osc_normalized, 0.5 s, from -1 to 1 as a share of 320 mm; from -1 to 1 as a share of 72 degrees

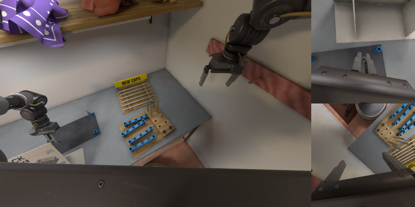R 495 -254 440, 0 0 -100, 0 100 0, 110. L 311 634 107, -49 -11 -86, -22 98 0, 11. Base. Head 1 54. Camera 144 2 777, 57 1 -82, 2 -100 0

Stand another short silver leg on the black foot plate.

[0.000, 0.000, 0.000, 0.000, 0.000, 0.000, -1.00, -0.180, 0.153, -0.038, -0.007, 0.000, -0.001, 1.00, 0.000, 0.000, 0.000, 0.000, 0.000]
